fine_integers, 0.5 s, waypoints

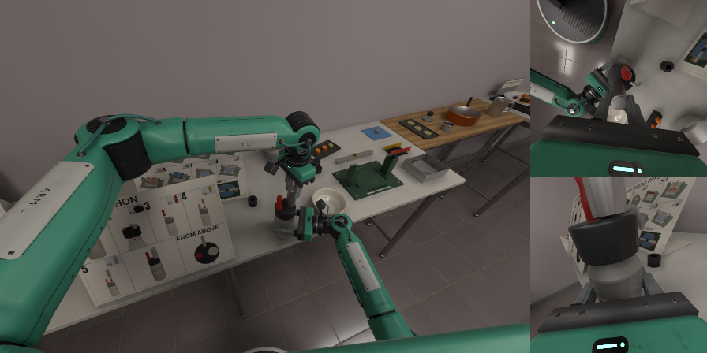R 555 -97 69, 30 94 -14, 95 -30 1, 69. L 552 -134 231, 1 0 -100, 91 41 1, 29. Base. Camera 137 -9 705, 71 -7 -70, -10 -100 0
55515,-9738,6935,-15500,-11416,-13533,6862,55235,-13360,23122,17081,26273,20,2893,0,0,0

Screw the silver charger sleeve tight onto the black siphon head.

55576,-9790,6812,-15544,-11408,-13447,5762,55179,-13258,23020,16885,26443,71,3993,-4,-14,3
